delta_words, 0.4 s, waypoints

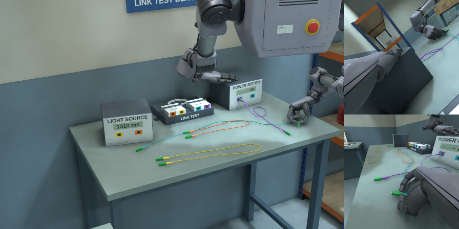R 524 784 1640, -19 81 -56, -97 -5 25, 0, tips 14 36 108, 21 54 110, 5 46 62, -12 44 55, -28 41 50. L 213 714 1886, 40 91 11, -89 41 -20, 29, tips 56 -104 74, 30 -143 97, 5 -153 102, -20 -145 97, -44 -122 85. Base. Camera 789, -1 40 92, 100 3 0

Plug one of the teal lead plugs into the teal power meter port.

R left 3 up 16 tipnear 3 cw 3 tipright 2t503509496i499491494m500499501r500500501l500499501 L left 3 down 17 near 7 tipnear 2 tipleft 4 close 15t499500500i497515514m499518516r502504504l500500500 B500500500
